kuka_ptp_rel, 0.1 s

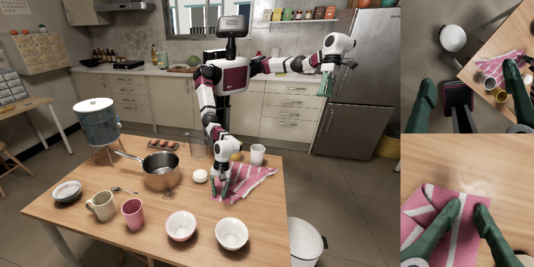R joints 40 21 50 8 -78 -136, 568 -406 22, 21 -22 -95, -71 -71 0, 22. L joints 92 22 33 -147 109 -152, 617 95 400, 23 -24 -94, 22 -93 29, 100. Torso joints 727. Camera 1087 -750 687, -77 39 -50, 47 88 -3

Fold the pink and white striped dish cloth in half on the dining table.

R: PTP_REL {A1 0.98, A2 0.02, A3 -3.01, A4 -0.30, A5 2.00, A6 -0.28}
L: PTP_REL {A1 0.41, A2 -0.13, A3 -1.09, A4 -0.23, A5 -0.55, A6 -0.31}
